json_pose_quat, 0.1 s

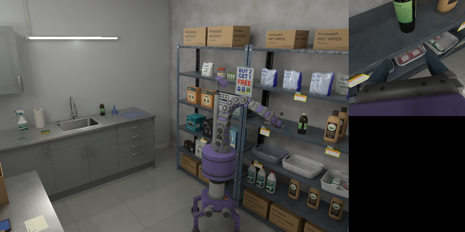R 566 -114 1215, 75 24 -61, 34 -94 5, 94. Base. Camera -312 -2328 2003, -6 95 -30, 100 6 0
{"arm": {"position": [0.566, -0.114, 1.215], "rotation": [0.056, -0.882, -0.167, -0.437], "gripper": 0.094}, "base": [0.000, 0.000, 0.000]}

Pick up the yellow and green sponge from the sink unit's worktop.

{"arm": {"position": [0.553, -0.109, 1.212], "rotation": [0.031, -0.899, -0.157, -0.407]}}
